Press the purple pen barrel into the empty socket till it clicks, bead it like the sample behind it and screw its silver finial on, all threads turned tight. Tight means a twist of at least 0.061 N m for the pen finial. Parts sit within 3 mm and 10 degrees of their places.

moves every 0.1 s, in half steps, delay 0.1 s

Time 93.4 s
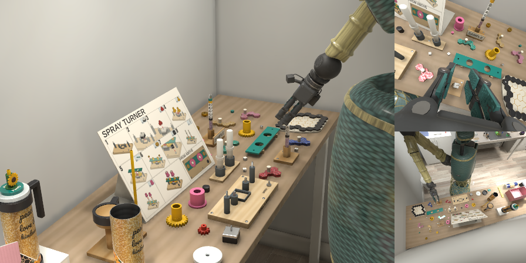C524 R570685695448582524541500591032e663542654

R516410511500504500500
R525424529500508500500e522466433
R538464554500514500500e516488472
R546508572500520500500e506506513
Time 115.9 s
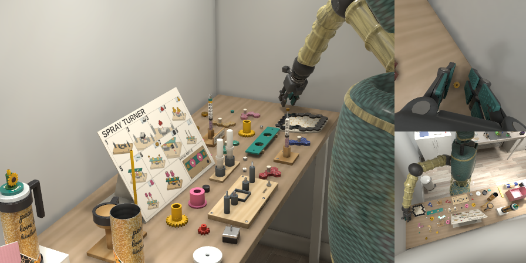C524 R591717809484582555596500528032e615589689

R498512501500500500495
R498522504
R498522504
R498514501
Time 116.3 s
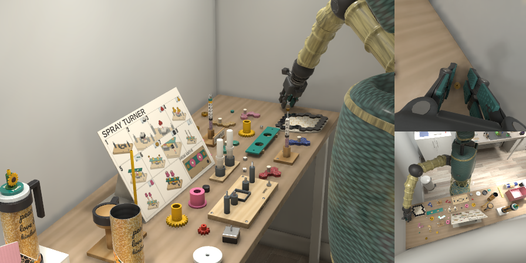C524 R590719810484582555596500528027e615591690

R501510497
R499510498
R499506498
hold
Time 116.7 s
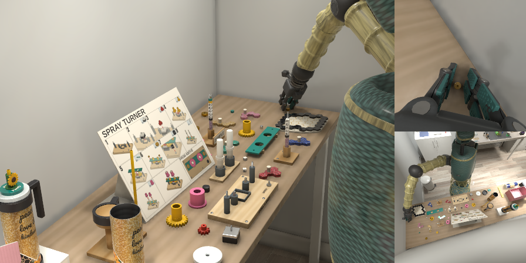C524 R591721810484582555596500528027e615593691

R499504498500500500490
R499504498500500500490
R500504500500500500478
hold
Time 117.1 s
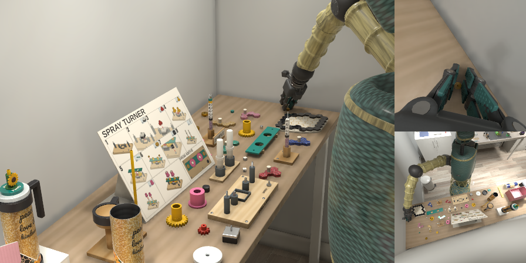C524 R590722809484582555596500528017e615593691

hold
hold
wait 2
R500478500
R499452498
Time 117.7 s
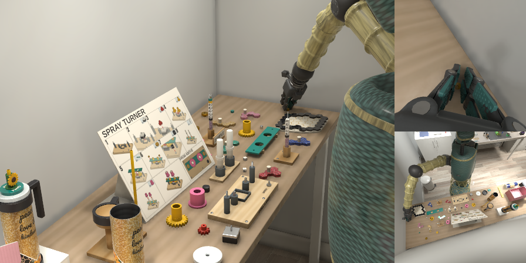C524 R590722810484582555596500528013e615593691

R497418495
R497398488
R494392478499496498500e500428453
R492398463499492498500e512424451
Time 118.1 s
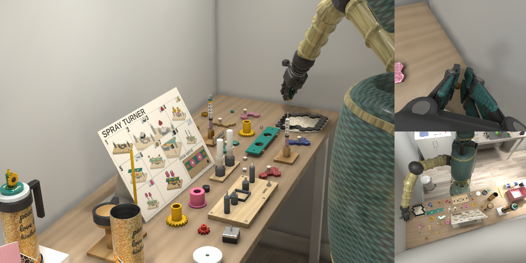C524 R590707809484582555596500528013e614583685

R489408443500488500500e523418446
R483420426500484500500
R479436412500480500500
R478454401497478499500
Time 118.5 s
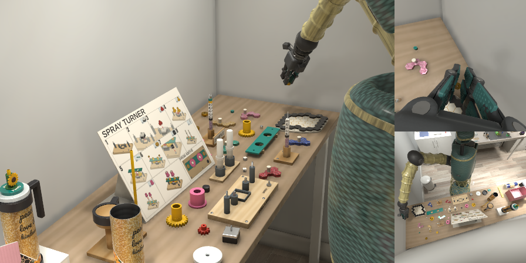C524 R588687797479581554593500536013e619565674

R476470395497476499500
R474480392498474501500
R476484391498476501500
R476486391498476501500
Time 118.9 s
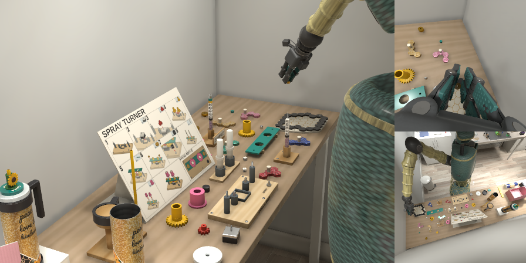C524 R583679775471582550586499551013e631551663

R475486389497474499500
R473486390497474499500
R473484390500476500500
R475484389500476500500
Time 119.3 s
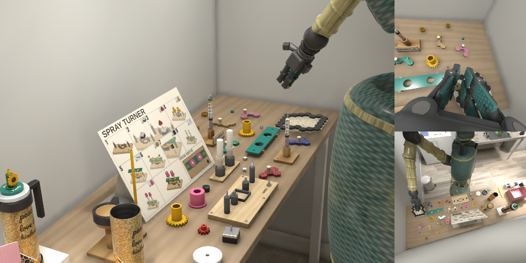C524 R578676752463582544576500566013e642543655

R475486389498474501500
R476486391497474499500
R476486391497476499500
R473484390498476501500
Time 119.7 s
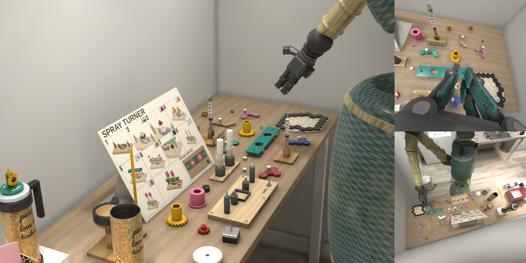C524 R573673729455582537563499578013e652537647

R473484390498474501500
R476488395498476501500
R479496412500480500500
R483506433500484500500
